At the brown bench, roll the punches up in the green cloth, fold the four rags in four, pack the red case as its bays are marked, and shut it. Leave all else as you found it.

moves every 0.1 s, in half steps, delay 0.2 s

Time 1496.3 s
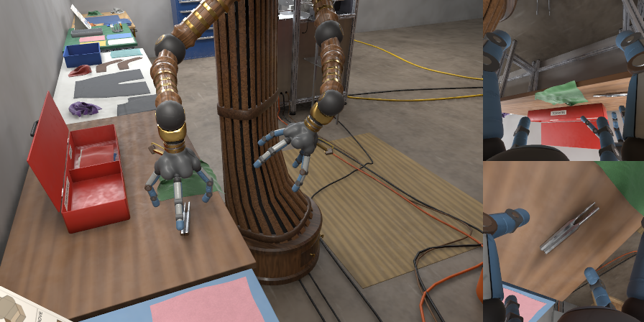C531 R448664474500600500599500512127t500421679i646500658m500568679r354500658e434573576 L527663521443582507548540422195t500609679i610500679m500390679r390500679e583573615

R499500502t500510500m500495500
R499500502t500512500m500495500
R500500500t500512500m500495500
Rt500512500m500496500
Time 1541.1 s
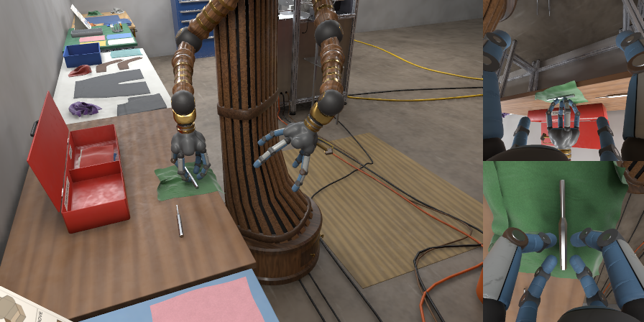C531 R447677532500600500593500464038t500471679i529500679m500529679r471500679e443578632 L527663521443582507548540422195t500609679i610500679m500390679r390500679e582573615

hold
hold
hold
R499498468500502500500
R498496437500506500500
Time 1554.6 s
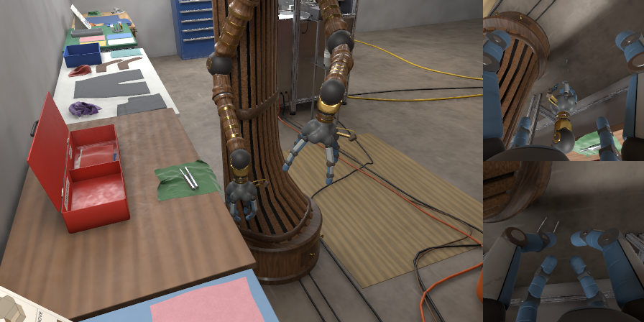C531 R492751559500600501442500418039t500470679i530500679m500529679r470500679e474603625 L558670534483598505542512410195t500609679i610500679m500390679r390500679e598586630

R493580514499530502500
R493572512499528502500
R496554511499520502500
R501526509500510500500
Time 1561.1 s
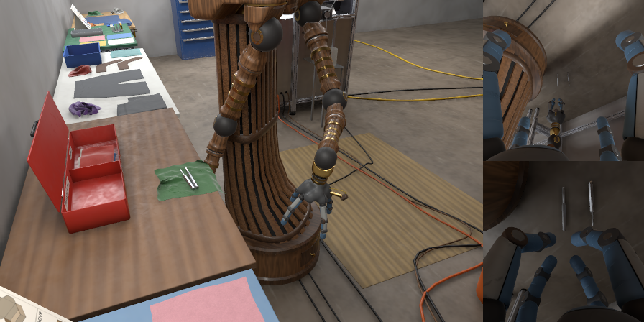C531 R439831591500600500407500462039t500470679i530500679m500529679r470500679e475667618 L558733534483598505542512410195t500609679i610500679m500390679r390500679e598648629

R499518502e495518502 L499520502e499520497
R499530502e497530501 L501530503e499530497
R500538500e500540496 L501536503e499536497
R500548500e502546484 L499546502e497540497
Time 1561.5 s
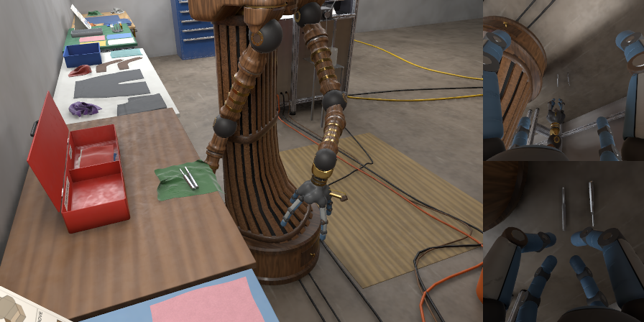C531 R439833591500600500407500463039t500470679i530500679m500529679r470500679e475669618 L558735534483598505542512410195t500609679i610500679m500390679r390500679e598650629

R500552500e503548475 L499552502e495540496
R500546500e502544488 L499546502e497540497
R500542500e500542494 L499542502e496540499
R499538502e499540502 L501538503e498540499
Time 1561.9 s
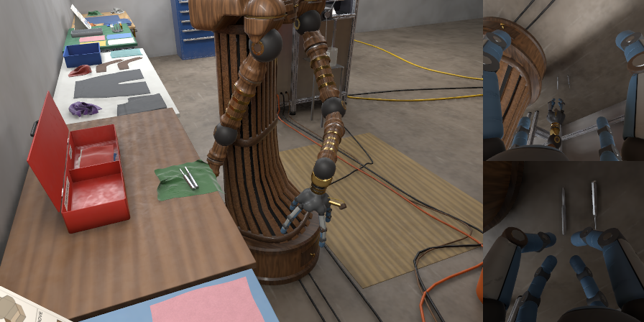C531 R439842591500600500407500463039t500470679i530500679m500529679r470500679e475679615 L558744534483598506542512410195t500609679i610500679m500390679r390500679e598659629

R502540501e500540500 L501538503e499540497
R500542500e501542498 L502538501e499540497
R501542498e501544498 L499542502e497540497
R500542500e501542498 L499542502e497540497
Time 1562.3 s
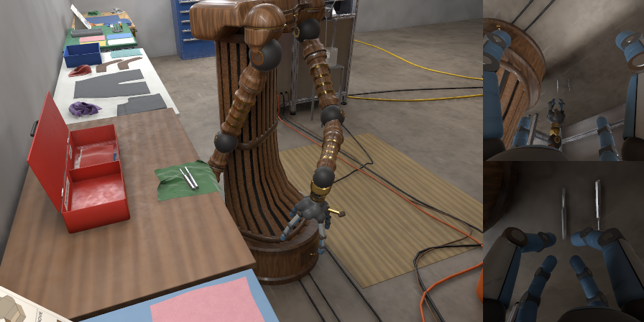C531 R439853591500600500407500463039t500470679i530500679m500529679r470500679e475688615 L558755534483598506542512410195t500609679i610500679m500390679r390500679e598668629

R499542502e500542496 L499542502e499540497
R499538502e499540504 L499538502e499540497
R500538500e500540506 L499536502e499540497
R500542500e501542498 L499540502e499540497
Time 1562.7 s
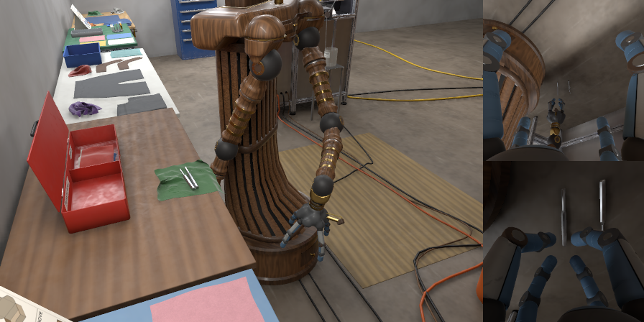C531 R439861591500600500407500463039t500470679i530500679m500529679r470500679e475697614 L558763534483598506541512410195t500609679i610500679m500390679r390500679e598677629

R502544501e500544494 L502544501e497542497
R500542500e501542498 L502542501e496540499
R500540500e500542500 L499540502e498540499
R500538500e499540502 L499538502e499540497
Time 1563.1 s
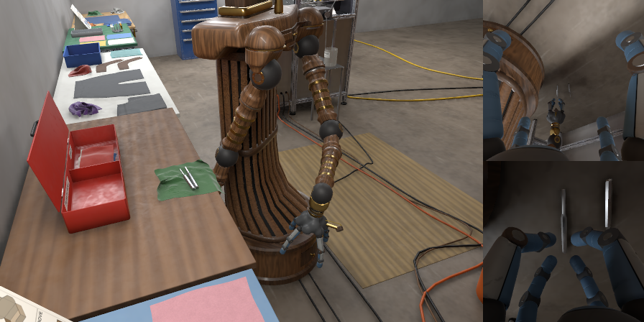C531 R439872591500600500407500463039t500470679i530500679m500529679r470500679e475707615 L558773534483598506542512410195t500609679i610500679m500390679r390500679e598686629

R500538500e500540504 L499536502e499540497
R500534500e498538516 L499532502e501540498
R500524500e497530525 L499524502e503536499
R499512502e499518515 L500512500e501520498
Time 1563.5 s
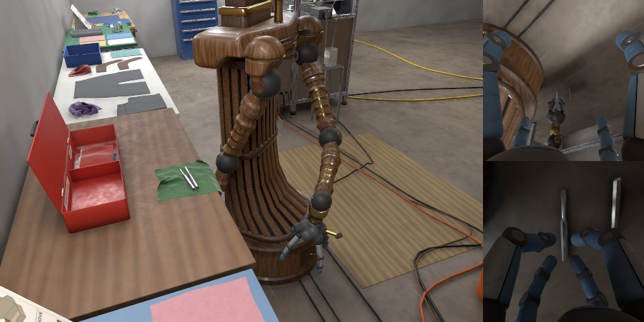C531 R439881591500600500407500463039t500470679i530500679m500529679r470500679e475716615 L558782534483598506542512410195t500609679i610500679m500390679r390500679e598696629

Re500506500 L500504500
hold
L499500502
hold
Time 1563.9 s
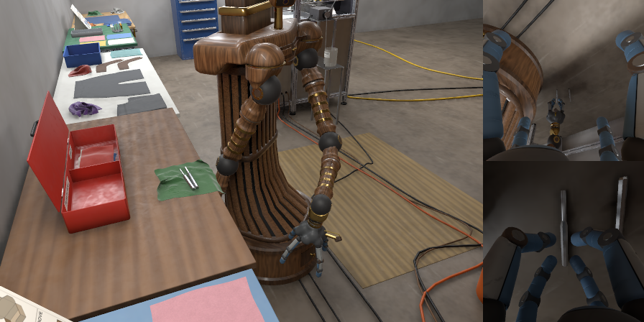C531 R439884591500600500407500463039t500470679i530500679m500529679r470500679e475720619 L558786534483598505542512410195t500609679i610500679m500390679r390500679e598701629

hold
R500504500 L499502502
R500514500e499516497 L499514502e499514497
R502530501e499530504 L499530502e499530497
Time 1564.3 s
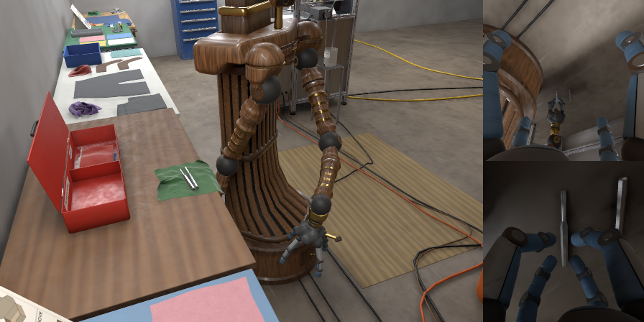C531 R439884591500600500407500463039t500470679i530500679m500529679r470500679e475720618 L558786534483598505542512410195t500609679i610500679m500390679r390500679e598701629

R499538502e499540504 L501538503e499540497
R500534500e499536502 L500532500e499536497
R500520500e500522500 L500520500e499522497
hold
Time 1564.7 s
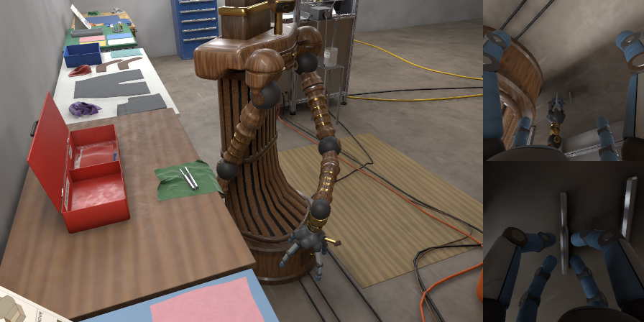C531 R439891591500600500407500463039t500470679i530500679m500529679r470500679e475726618 L558793534483598506542512410195t500609679i610500679m500390679r390500679e598706629

R500500500
hold
hold
L499500502
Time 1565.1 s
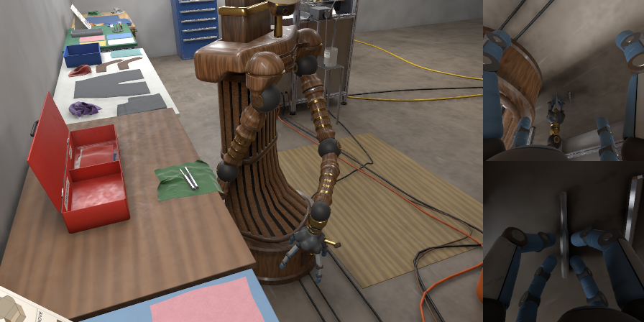C531 R439893591500600500407500463039t500470679i530500679m500529679r470500679e475728618 L558794534483598505542512410195t500609679i610500679m500390679r390500679e598709629

R495502502t500501500i499500500m500499500r501500500
R486506508
R486508510499498502500
R492510505
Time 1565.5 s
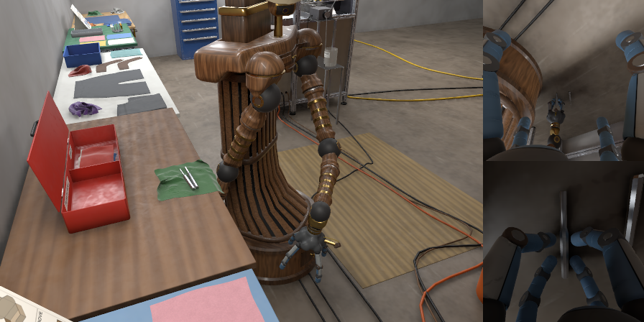C531 R438893591500600500407500462039t500471679i530500679m500529679r471500679e475729617 L558794534483598505542512410195t500609679i610500679m500390679r390500679e598709629

R496508500
hold
R500506500
Ri499502500
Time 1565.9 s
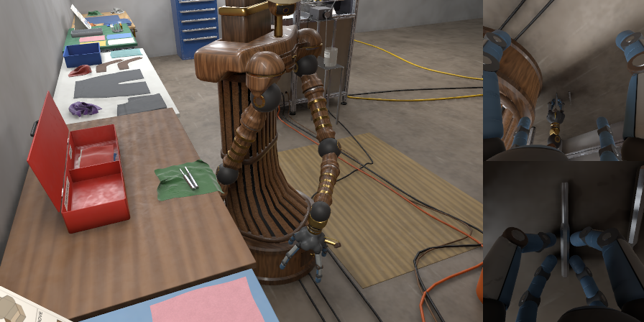C531 R436894592500600500408500462038t500471679i529499679m500528679r471499679e474729613 L558794534483598505542512410195t500609679i610500679m500390679r390500679e598709629

Rm500501500
R500504500t500501500
R499502497
R497500497i499502500r499502500
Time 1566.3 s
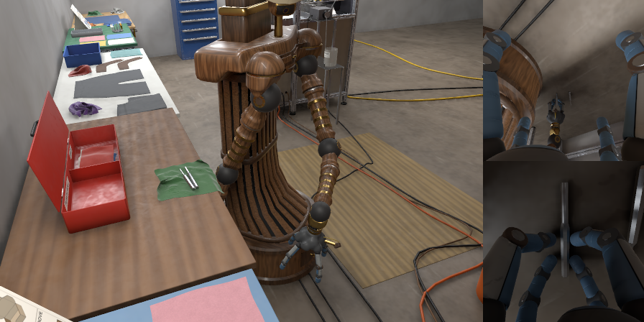C531 R436894592500600500408500462038t500471679i529499679m500528679r471499679e474729613 L558794534483598505542512410195t500609679i610500679m500390679r390500679e598709629

hold
Ri500499500r500501500
Rr500499500
Rt500502499
Rt500506500i495500500m500496500r505499500
Rt500505500
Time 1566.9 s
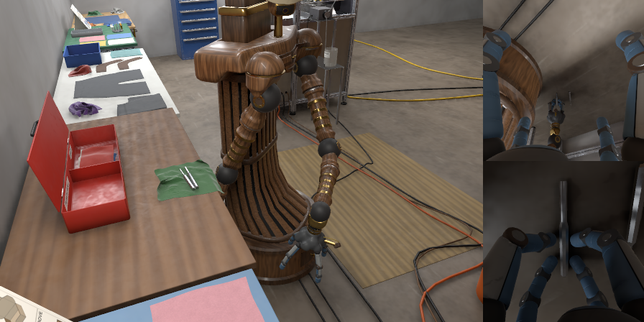C531 R436894592500600500408500462039t500471679i528500679m500529679r471501679e474729613 L558794534483598505542512410195t500609679i610500679m500390679r390500679e598709629

Rt500505500m500495500r505500500
Rt500505500i495500500m500495500r506500500
Rt500505500i495500500m500495500r506500500
Rt500506500i495500500m500495500r506500500
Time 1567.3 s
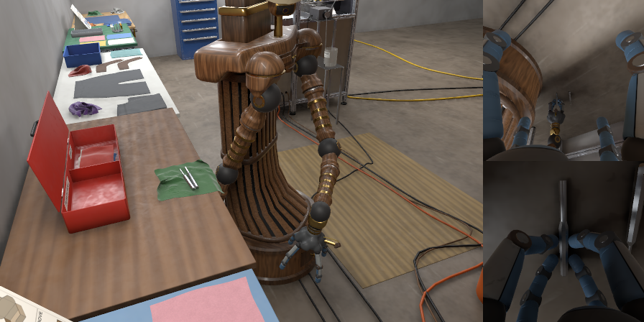C531 R436894592500600500408500462030t500476679i524500679m500526679r475500679e474729613 L558794534483598505542512410195t500609679i610500679m500390679r390500679e598709629

Rt500501499i499500499m500500499r503500499
Rt500506497i492500496m500493497r507500496
Rt500510494i486499492m499487493r513500492
Rt500513493i481499490m499482491r517501491
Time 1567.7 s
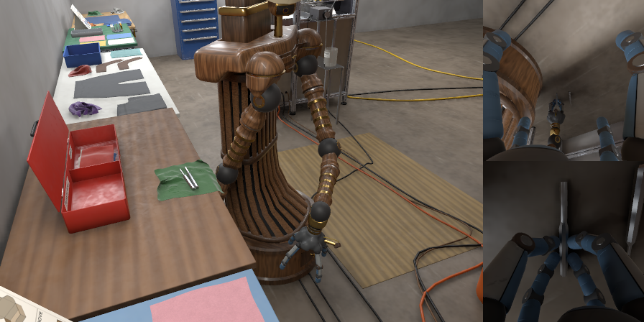C531 R436894592500600500408500461024t500479680i522500680m500522679r479500680e474729613 L558794534483598505542512410195t500609679i610500679m500390679r390500679e598709629

Ri484497491r514503492
Ri487495493m496488493r511505494
Rt500509495i493493496m495494496r506506497
Rt500509495i492492496m494493496r507506497
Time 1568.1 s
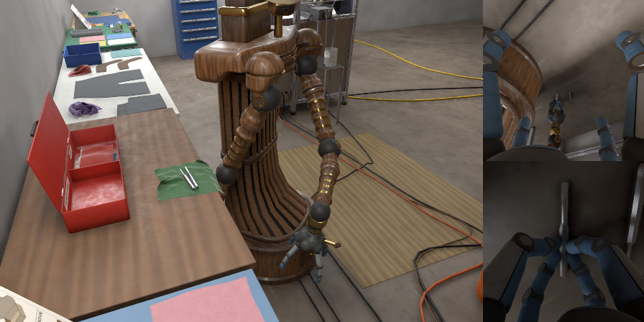C531 R436894592500600500408500461014t500482678i515504676m503516676r486497676e474729613 L558794534483598505542512410195t500609679i610500679m500390679r390500679e598709629

Rt500510494i491491495m494491495r508506496
R503502499
Re493498491
Ri490489495m493491495r508507496
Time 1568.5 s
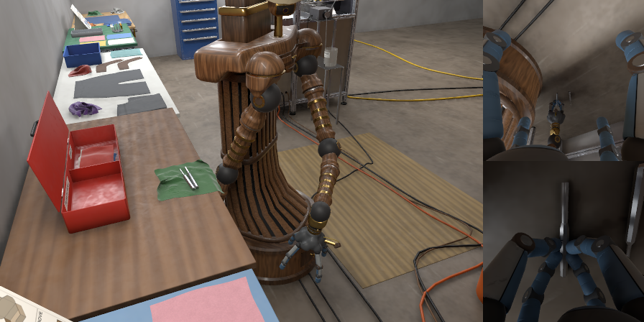C531 R436894592499600500408499461014t500482677i515504676m503516676r486497676e474729613 L558794534483598505542512410195t500609679i610500679m500390679r390500679e598709629

Re486496491
R502498501t501510494i490488494r508508495
R502494501i490487494m492490495
R502490501
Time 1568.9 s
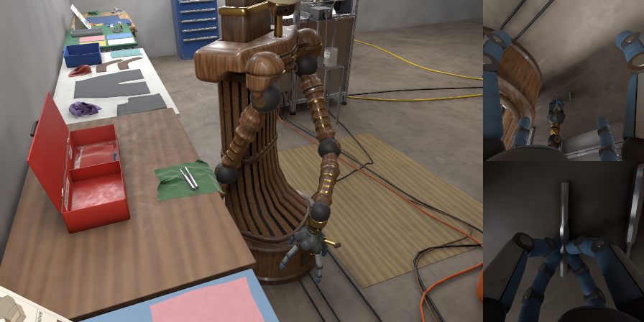C531 R436894592499600500408499462014t500483677i515504676m503516676r486497676e472728613 L558794534483598505542512410195t500609679i610500679m500390679r390500679e598709629

R500488500
R503480499t501508496i488488493m491490494r510509495
R510470497
R512464496
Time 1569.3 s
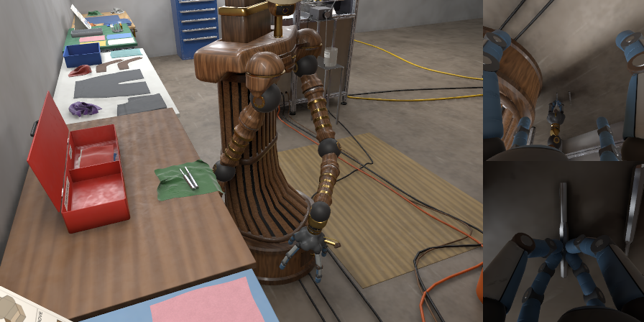C531 R436893592499600500408499462012t500485676i516502677m503516676r485498676e470727616 L558794534483598505542512410195t500609679i610500679m500390679r390500679e598709629

R514462497t501508496m490489493r510510494
R511474500
R504488500e491492507
Re493498495
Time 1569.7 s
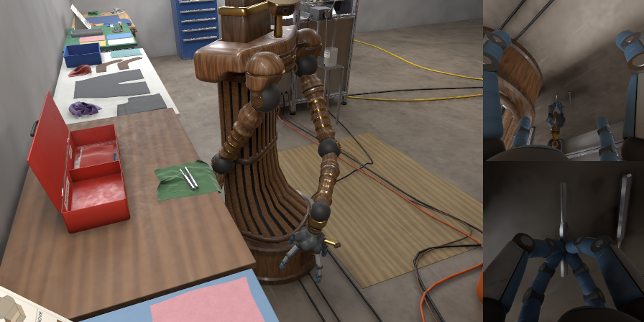C531 R438886591499600500408499462012t500485676i516503677m503516676r486498676e468723628 L558794534483598506542512410195t500609679i610500679m500390679r390500679e598709629

Rt501507496i488488492m489489493r510511494
hold
hold
Rt501507496m488489493
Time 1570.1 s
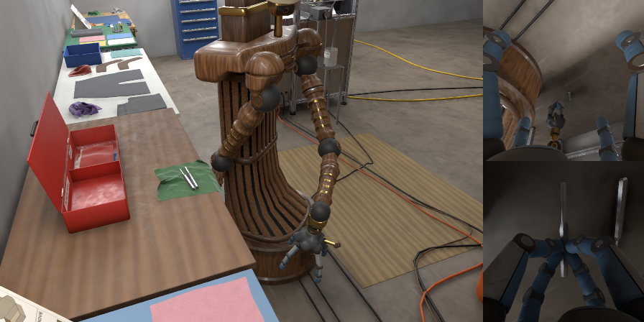C531 R439884591499600500408499462012t500485676i516503677m503516676r486498676e467722630 L558794534483598505542512410195t500609679i610500679m500390679r390500679e598709629

R501500498t501507496
Rt501507496
Rt502507496
Rt502507496
Rt502507496
Rt502507496
R500492500t502507497 L500492500
R500482500t502507497e496484499 L500482500e499484497
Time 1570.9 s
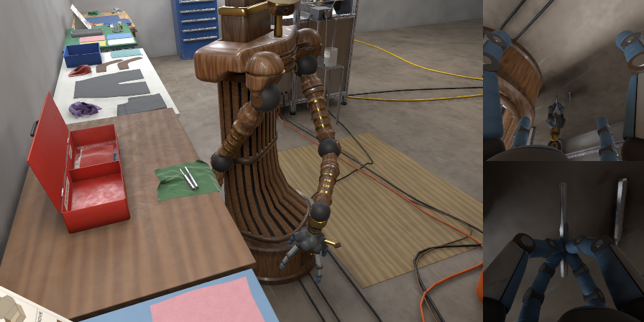C531 R439885591499600500408500462012t500485676i516503677m503516676r485498676e467722629 L558794534483598505542512410195t500609679i610500679m500390679r390500679e598709629

R498472499t500507496i487497492m498488493r511502493e498472493 L501472503e499470497
R498464499e500464494 L501466503e497460497
R502458501e500460500 L499460502e499458497
R501450503e497454507 L500450500e499456497
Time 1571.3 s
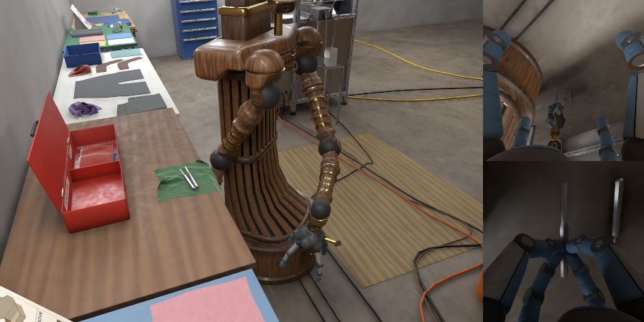C531 R439881590499600500408499462012t500485677i516503677m503516676r485498676e467718629 L558791534483598505542512410195t500609679i610500679m500390679r390500679e598706629

R500446500e496452511 L500444500e501456498
R500450500e498456506 L499452502e501458498
R500456500e501460498 L499458502e499458497
R500458500e500460496 L501460503e497456497
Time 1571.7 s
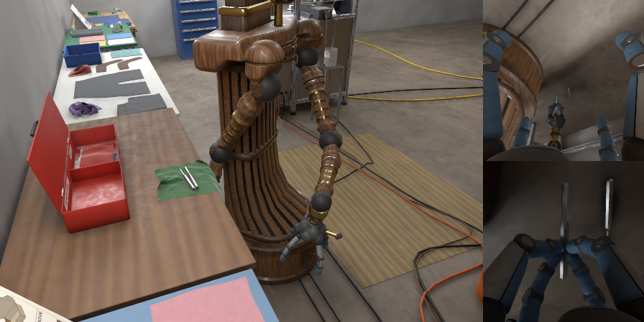C531 R439871590499600500408499462010t500486676i516504677m503515676r486497676e467708631 L558780534483598505542512410195t500609679i610500679m500390679r390500679e599697629

R500458500e500458496 L501456503e499456497
R500456500e499458497 L499456502e499456497
R500454500e500458500 L500456500e499456497
R499458502e501458498 L500458500e497456497
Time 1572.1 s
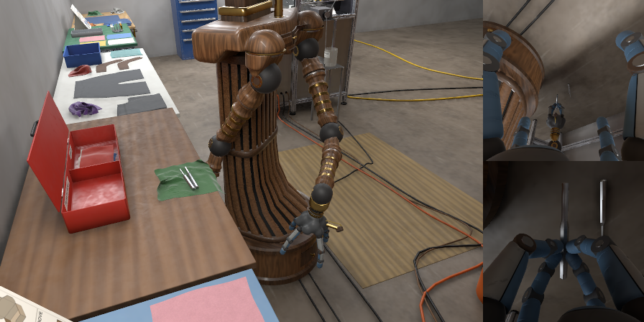C531 R439862591499600500408500462010t500486676i516504677m503515676r486497676e467699631 L558771534483598505542512410195t500609679i610500679m500390679r390500679e599688629

R500458500e499460497 L499456502e499456497
R500454500e499458502 L499456502e499458497
R499456502e500458500 L502458501e499458497
R502458501e499460497 L501458503e499458497
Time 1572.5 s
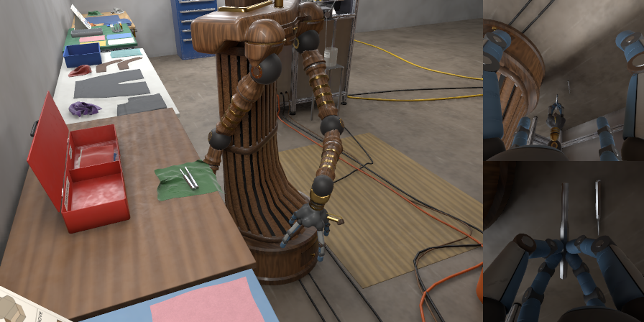C531 R439852590500600500408500462010t500486676i516504677m503515676r486497676e467690631 L558762534483598505542512410195t500609679i610500679m500390679r390500679e599679629

R503458499e499460497 L499456502e499458497
R500456500e500460500 L499458502e499458497
R499458502e501460498 L499458502e499458497
R499460502e500460496 L501460503e497456497
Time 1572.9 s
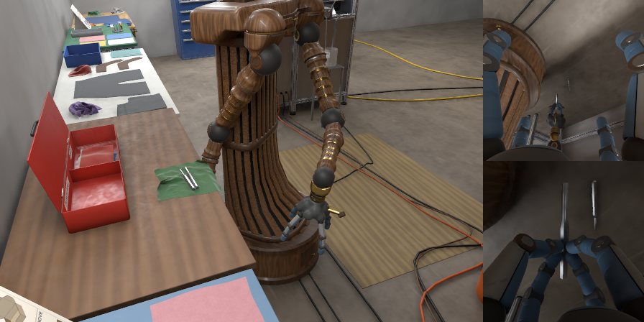C531 R439843590499600500408499462010t500486676i516504677m503515676r486497676e467681631 L558753534483598505542512410195t500609679i610500679m500390679r390500679e599670629

R500456500e499458497 L502458501e497456497
R500456500e499458497 L499458502e497456497
R499458502e500460496 L499456502e499456497
R500458500e501460496 L499458502e499456497
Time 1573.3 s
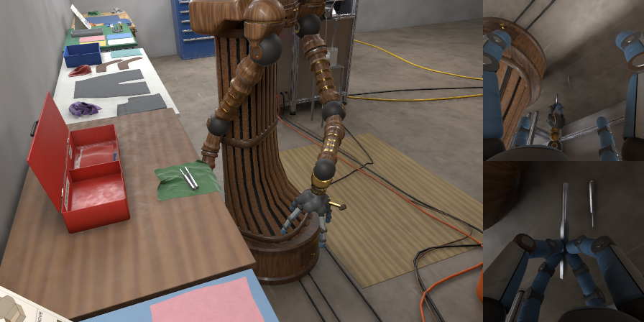C531 R439835591500600500408500462010t500486676i516504677m503515676r486497676e467672631 L558745534483598506542512410195t500609679i610500679m500390679r390500679e599660629

R500462500e501462492 L499462502e497456497
R500470500e503468486 L499472502e495458496
R500480500e502480488 L501482503e495472496
L502490501
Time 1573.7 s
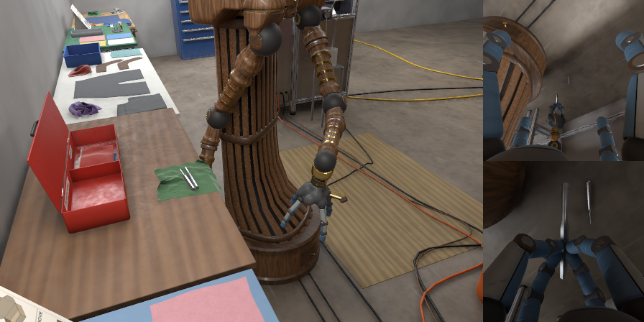C531 R439825590500600500408500462010t500486676i516504677m503515676r486497676e467663630 L558735534483598505542512410195t500609679i610500679m500390679r390500679e599651629

hold
L499496502
hold
hold
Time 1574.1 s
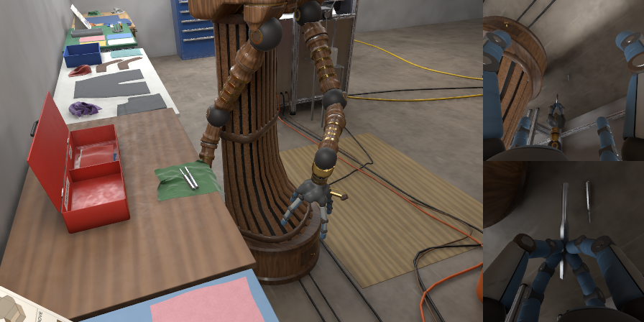C531 R439823590500600500408500462010t500486676i516504677m503515676r486497676e467660629 L558733534483598506542512410195t500609679i610500679m500390679r390500679e598648629

R530512477500494500500
R561528452500488500500
R576536439500484500500
R573534442500482500500
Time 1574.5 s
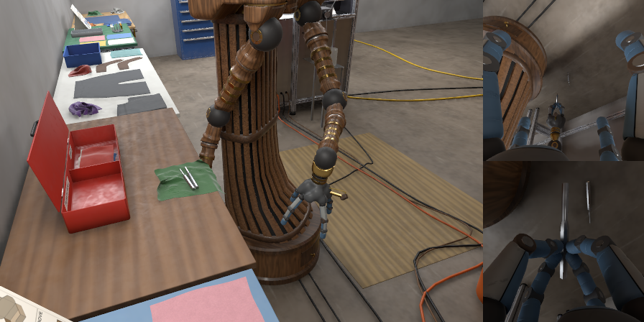C531 R441824589500600500408500460010t500486676i516504677m503515676r486497676e468661628 L558733534483598505542512410195t500609679i610500679m500390679r390500679e598648629

R573534442500484500500
R572530446500484500500
R576520456500480500500
R580510468500476500500
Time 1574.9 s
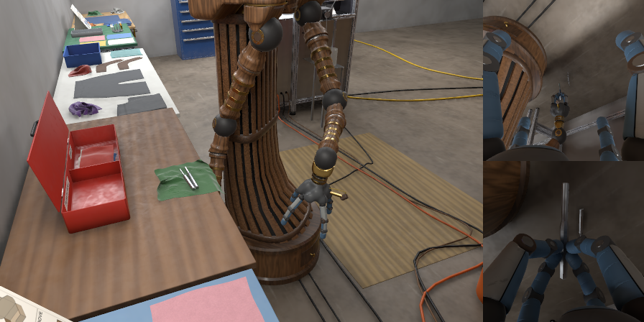C531 R457833576500600500414500449010t500486676i516504677m503515676r486497676e476668616 L558733534483598505542512410195t500609679i610500679m500390679r390500679e598648629

R583506473498474499500
R582504475498474499500
R583504473501474498500e520510482
R577504476501476498500e519510477
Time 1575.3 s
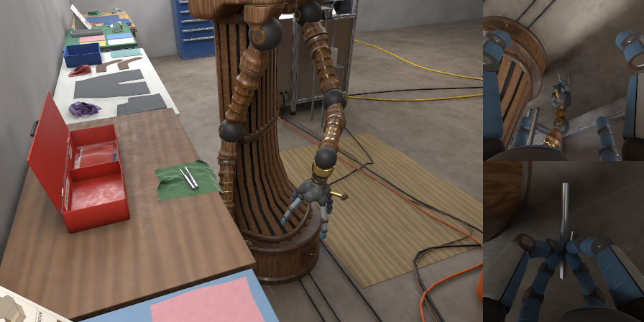C531 R474836567500600500424500435010t500486676i516504677m503515676r486497676e483671611 L558733534483598505542512410195t500609679i610500679m500390679r390500679e598648630

R547502488500486500500e514506486
R517498496500496500500
hold
hold
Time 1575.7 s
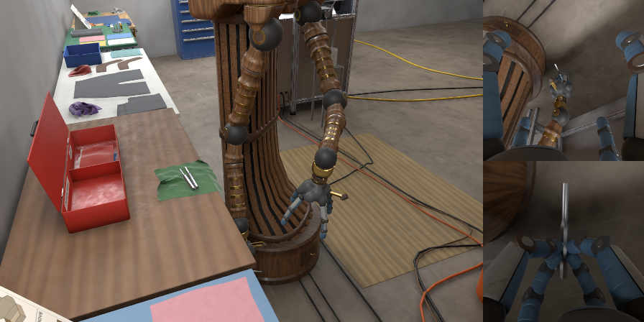C531 R489838563500600500435500424010t500486676i516504677m503515676r486497676e487673607 L558733534483598506542512410195t500609679i610500679m500390679r390500679e598648629

hold
hold
R499496502 L499496502
R499488502e497492501 L499490502e498488495
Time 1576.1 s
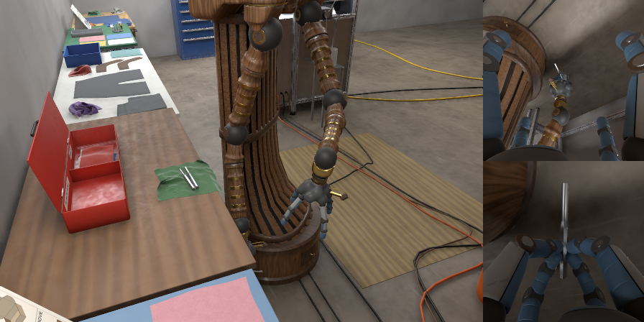C531 R490838563500600500436500424010t500486676i516504677m503515676r486497676e487673607 L558733534483598505542512410195t500609679i610500679m500390679r390500679e598648630

R500478500e500482500 L499480502e498478495
R500470500e501472496 L499470502e497468497
R500462500e501464496 L499462502e497462497
R499454502e497458501 L499454502e499456497
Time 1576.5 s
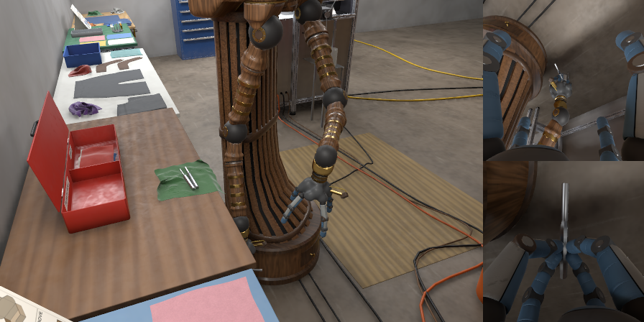C531 R489835563500600500436500424010t500486676i516504677m503515676r486497676e487671608 L558730534483598506542512410195t500609679i610500679m500390679r390500679e598646629

R499448502e492454510 L499448502e501454496
R499448502e495456509 L501450503e501456496
R500452500e497458503 L501452503e499456497
R499456502e498458499 L499456502e497456497
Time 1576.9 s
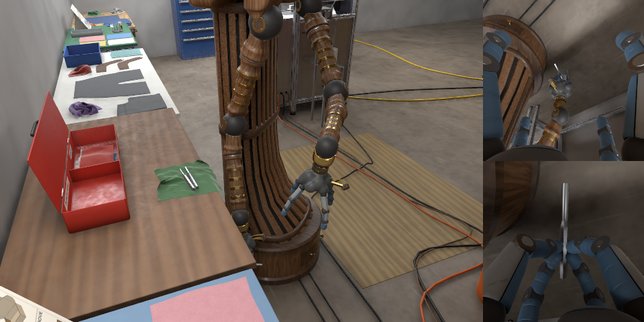C531 R489825563500600500436500423010t500486676i516504677m503515676r486497676e486662609 L558720534483598505542512410195t500609679i610500679m500390679r390500679e599637629

R499456502e500458500 L499456502e497456497
R499456502e500458500 L499456504e499456497
R500458500e501460496 L499458504e499456497
R500458500e501460498 L499458502e497456497
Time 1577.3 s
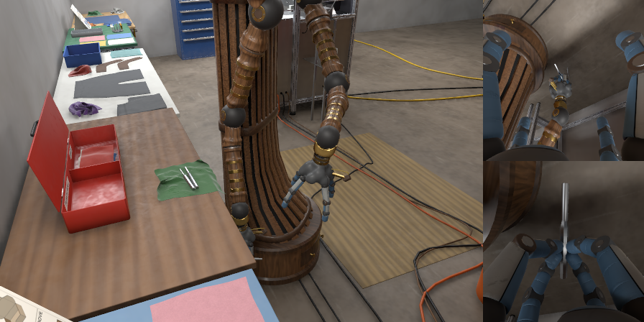C531 R489815563500600500436500424010t500486676i516504677m503515676r486497676e485653610 L558710534483598505542512410195t500609679i610500679m500390679r390500679e599628630

R502458501e501460498 L499458502e497456497
R499460502e501460496 L499460502e497456497
R499458502e500460500 L499458502e499456497
R499458502e500460500 L499458502e499458497
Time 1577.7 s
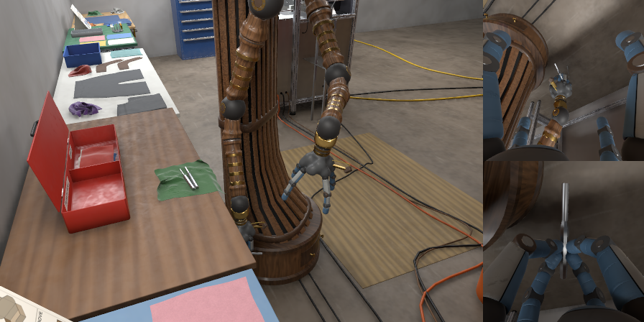C531 R490806562500600500436500424010t500486676i516504677m503515676r486497676e485644610 L558701534483598505542512410195t500609679i610500679m500390679r390500679e599619630

R499460502e501460496 L500460504e497458497
R500458500e501460496 L500460504e497456497
R499456502e500458500 L499458502e497456497
R499456502e500458500 L499456502e498456495
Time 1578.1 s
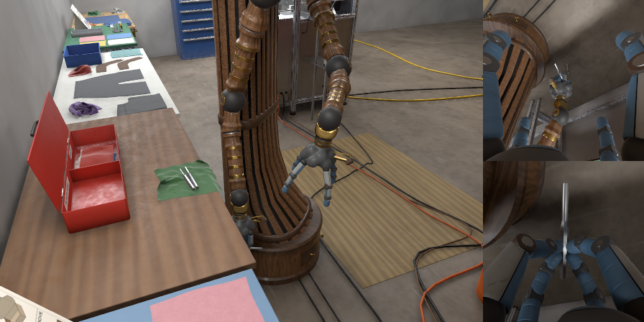C531 R489798563500600500436500424010t500486676i516504677m503515676r486497676e485635609 L558693534483598506542512410195t500609679i610500679m500390679r390500679e599611630

R499456502e500458500 L499456504e499456497
R500456500e500458500 L499454504e499456497
R499456502e501460498 L499458502e497456497
R499458502e501458498 L499458502e498456495
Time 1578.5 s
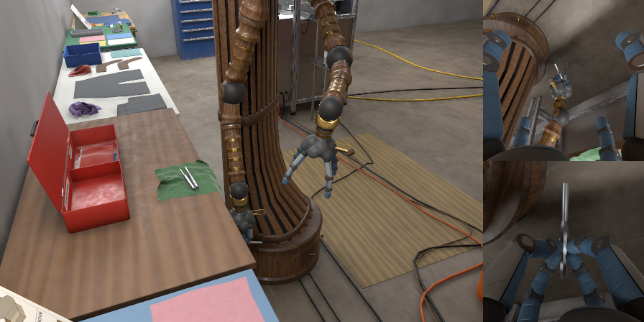C531 R489788563500600500436500424010t500486676i516504677m503515676r486497676e485626609 L558684534483598505542512410195t500609679i610500679m500390679r390500679e599602630

R499458502e501460498 L499458502e498456495
R502460501e501460496 L499460504e497456497
R502466501e507462488 L499466504e495456496
R499474502e510470485 L500474504e495462496
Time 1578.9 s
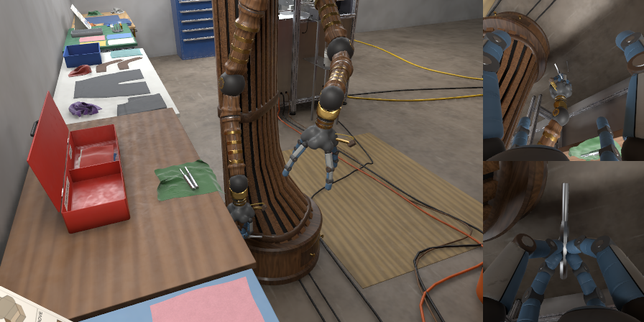C531 R489779563500600500436500424010t500486676i516504677m503515676r486497676e485617609 L558675534483598505542512410195t500609679i610500679m500390679r390500679e599593630

R500482500e508482490 L501484503e495476496
R500492500e501494498 L499494502e497492497
hold
hold
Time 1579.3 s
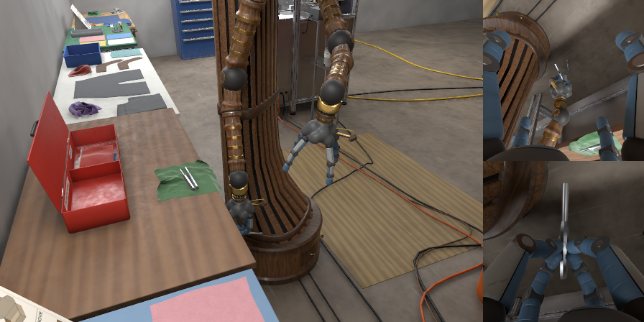C531 R490775562500600500436500424010t500486676i516504677m503515676r486497676e487611607 L559670534483598506541512410195t500609679i610500679m500390679r390500679e598585629

hold
hold
R502462494500488500500
R506428489498478499500
